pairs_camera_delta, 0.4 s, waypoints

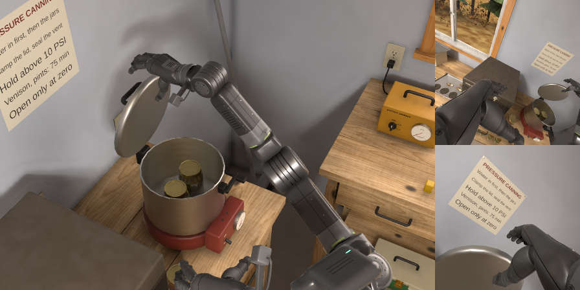R -194 -167 1538, -50 32 80, -67 -74 -11, 87, tips 15 -4 124, 21 98 125, 4 98 125, -12 98 122, -28 98 106. L -5 216 1025, 3 -23 97, 99 -11 -6, 96, tips 15 12 123, 21 -106 124, 4 -106 125, -13 -107 122, -28 -104 102. Camera 1518, -1 -71 -71

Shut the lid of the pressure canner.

R: position x=-10 y=+28 z=+41 rotation rx=+0.3 ry=+0.1 rz=+0.4 grip=+1 thumb thumb_x=+0 thumb_y=+0 thumb_z=+0 index index_x=+0 index_y=+0 index_z=+0 middle middle_x=+0 middle_y=+0 middle_z=+0 ring ring_x=+0 ring_y=+0 ring_z=+0 little little_x=+0 little_y=+0 little_z=+0 | L: position x=+2 y=-1 z=+0 rotation rx=+0.0 ry=+0.0 rz=+0.1
